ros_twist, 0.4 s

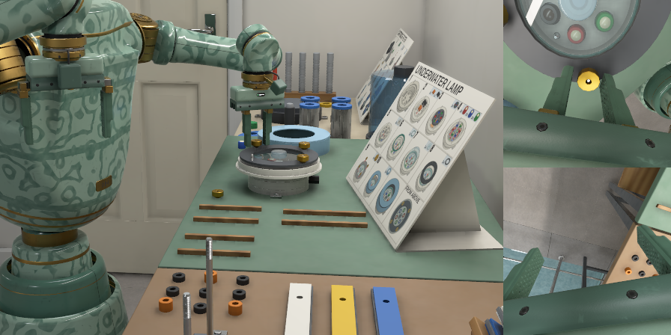R 358 -371 1038, -1 0 -100, 67 75 -1, 110. L 444 180 909, 0 0 -100, -73 -68 0, 33. Base. Camera 1089 -1316 1319, -39 88 -28, 91 40 0

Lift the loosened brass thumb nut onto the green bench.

right_twist: {linear: {x: 0.000, y: 0.000, z: 0.000}, angular: {x: 0.00, y: 0.00, z: 0.00}}
right_gripper: {position: 0.110}
left_twist: {linear: {x: 0.000, y: -0.001, z: -0.001}, angular: {x: 0.00, y: 0.00, z: -1.69}}
left_gripper: {position: 0.012}
cmd_vel: {linear: {x: 0.000, y: 0.000}, angular: {z: 0.000}}
